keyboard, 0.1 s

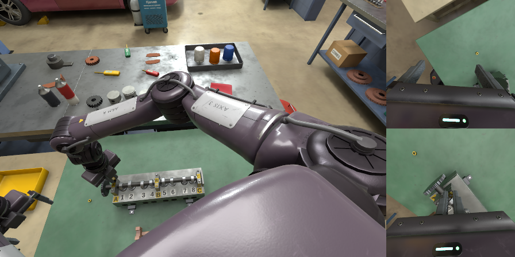R -300 648 239, 0 100 0, 48 0 87, 9. L -495 609 90, 0 100 0, 41 0 91, 110. Base. Head -36 54. Camera 791, 0 81 59, 100 0 0

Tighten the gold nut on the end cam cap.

R> d1 e12 x9
